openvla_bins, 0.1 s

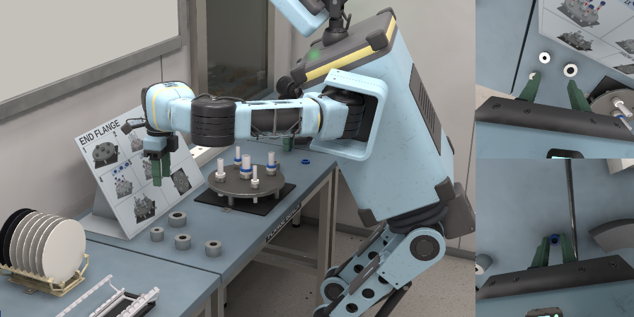R 173 -41 2483, 0 93 36, 42 -33 85, 22. L -197 47 1872, 1 93 37, 27 -36 90, 53. Base. Camera 908, -1 -93 -37

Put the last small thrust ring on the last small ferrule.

126 123 118 128 128 128 37 128 128 128 128 128 128 123 128 128 128
